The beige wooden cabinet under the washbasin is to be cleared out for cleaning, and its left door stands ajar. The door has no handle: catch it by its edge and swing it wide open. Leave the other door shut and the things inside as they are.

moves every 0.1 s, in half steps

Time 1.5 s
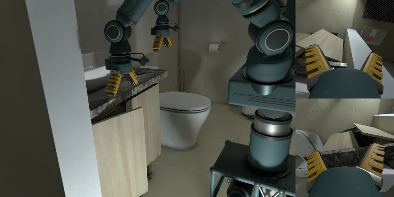C521 R516550563500600500449500414087e587455558 L476564452500600500449500414087e535457435

hold
R497504499501498502500
R495512497499494504500
R492526494499486509500
R485542494499478515500
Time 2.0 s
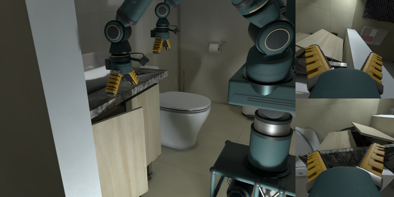C521 R515554562495600499455497411087e586456559 L476564452500600500449500414087e535457435

R483552493498474520500
R481554494499472521500
R483554493499472521500
R484556495499470521500
R484556495499470521500
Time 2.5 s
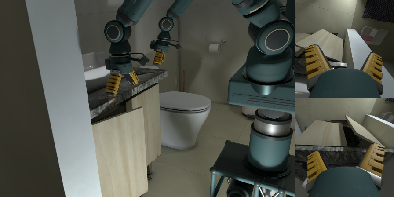C521 R510570561477597494483490402087e583462565 L476564452500600500449500414087e535457435

R484558495499472521500
R485556494499472521500
R483554493499472521500
R483556493497470522500
R481558494497470522500
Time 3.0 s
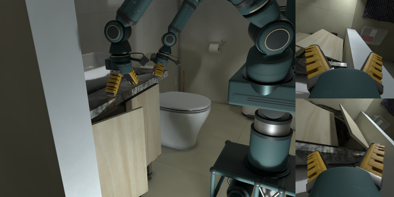C521 R506584559462591485510487401087e578475575 L476564452500600500449500414087e535457435

R481554494499472521500
R482554489499472521500
R479554488499472521500
R477554489499472521500
R476554485499470521500
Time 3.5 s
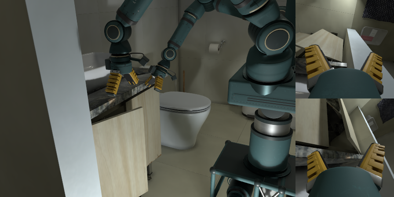C521 R500600556450581470541492409087e577494588 L476564452500600500449500414087e535457435

R475552481497470522500
R473548482497472522500
R473544482498474520500
R477536482499480515500
R484524489499486511500
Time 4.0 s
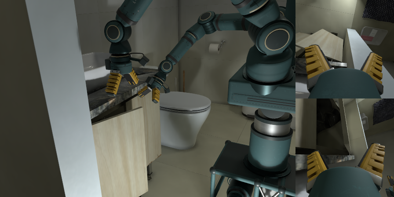C521 R493612550446572456562499421087e581524598 L476564452500600500449500414087e536457435

R492512494500492506500
R497504499
hold
hold
R493510492
R484520482
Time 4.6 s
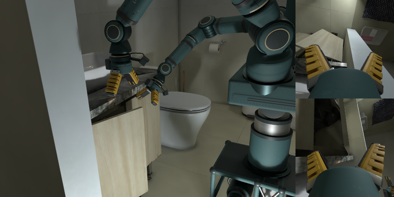C521 R491614549445571455564500423087e581529598 L476564452500600500449500414087e535457435

R474532471
R466540467
R467540469
R472536473
R481526481
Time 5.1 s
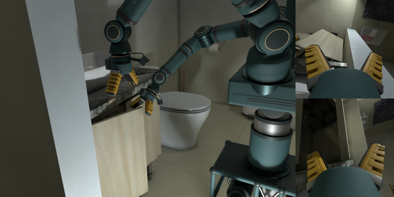C521 R483624541446571455564500423087e575540589 L476564452500600500449500414087e535457436

R488516489
R493506498
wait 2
R500500500500500500460
R500500500500500500460
R500500500500500500460
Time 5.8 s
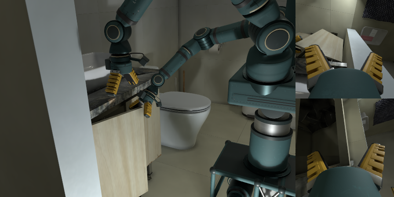C521 R482625540445571455564500423087e573543587 L476564452500600500449500414087e535457435

hold
hold
R500500500500500500460
R500500500500500500460
R500500500500500500460
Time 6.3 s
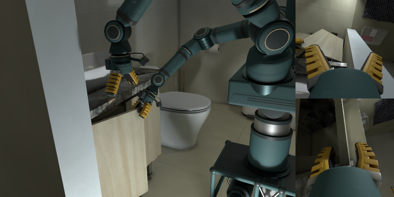C521 R482625540446571455564500423049e573543587 L476564452500600500449500414087e535457435

R500500500500500500460
R500500500500500500460
R500500500500500500461
hold
hold
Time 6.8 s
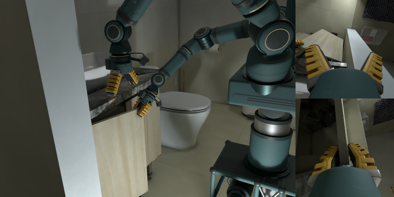C521 R482625540445571455564500423015e574543587 L476564452500600500449500414087e535457435

hold
hold
R504502488500504500500
R513502477500508500500
R527502453499514498500
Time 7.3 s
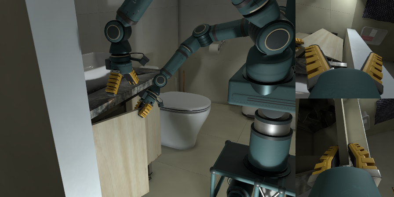C521 R484625537443570458560500420015e572539586 L476564452500600500449500414087e535457435

R538502435499522498500
R541502421500526500500e423394376 Le500500500
R540502417502530499500
R538502410502532499500
R533502407503534501500
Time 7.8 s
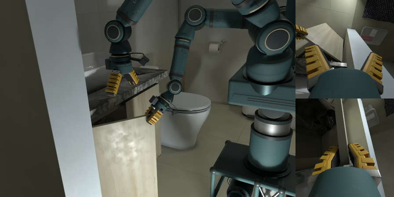C521 R496625516434571474536499407015e555515556 L476564452500600500449500414087e535457436

R528502400503534501500
R522502400502532499500
R515502398502532499500
R510502396502534499500
R502502396502534499500e516508381
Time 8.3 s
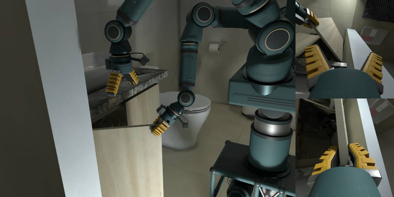C521 R502625489430571497504500400015e553512519 L476564452500600500449500414087e535457435

R497502396500534500500e521520386
R490502400499532503500e527524396
R483502396497530503500e528534413
R478502400491522503500e522542438
R472500402485514505500
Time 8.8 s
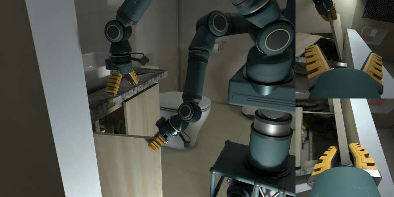C521 R499625461430570512477494403015e560519494 L476564452500600500449500414087e536457435

R464500404481510506500
R459502406478508509500
R457500415480508511500
R462498428486508509500
R469498445489508506500
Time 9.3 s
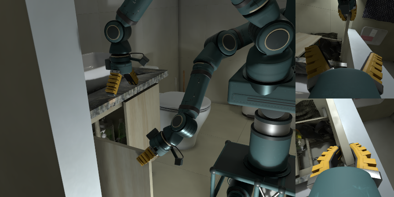C521 R490626440428568511468480407019e566537484 L476564452500600500449500414087e535457435

R480498465493504504500
R488500483
hold
R496500495
hold
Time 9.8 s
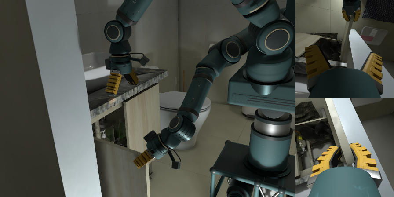C521 R488625436428568512464478409019e570544482 L476564452500600500449500414087e535457435

R497500497497496503540
R497500497497496503540
R497500497497496503540
R497500497497496503540
R497502499499498503540
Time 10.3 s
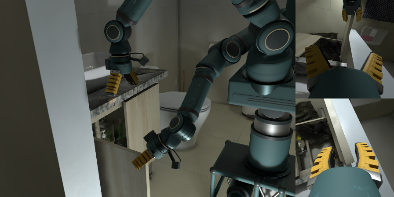C521 R488625436427567511465478409060e570543482 L476564452500600500449500414087e535457435

R498502501499498503537
hold
R500500500
hold
hold
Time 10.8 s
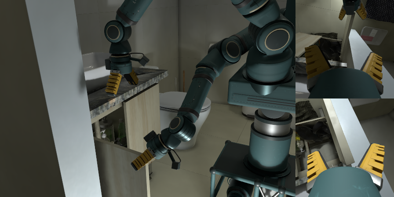C521 R488625436426567510466477409087e569543482 L476564452500600500449500414087e535457435

R502500499
R510490499
R523478494
R540460487
R557448481
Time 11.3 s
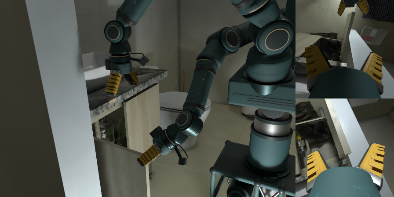C521 R495619434426566510467477409087e568533481 L476564452500600500449500414087e535457435

R561442476
R561444469
R558446466e504448494
R556448467e499460504
R542460475e501472502
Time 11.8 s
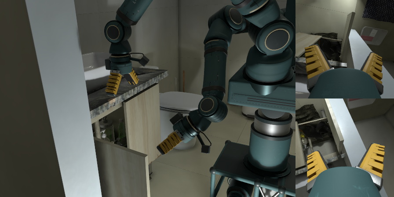C521 R510605426426567510467477409087e568515479 L476564452500600500449500414087e535457435

R527474485e502482499
R512488492
R503496497
hold
hold
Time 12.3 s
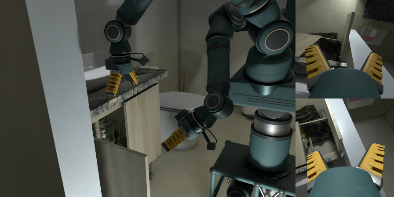C521 R513602424426567510466477409087e569513479 L476564452500600500449500414087e536457435

hold
hold
hold
hold
hold
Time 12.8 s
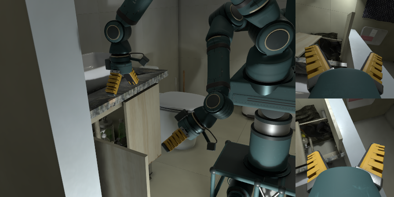C521 R513602424426567510466477409087e569513479 L476564452500600500449500414087e536457435

done
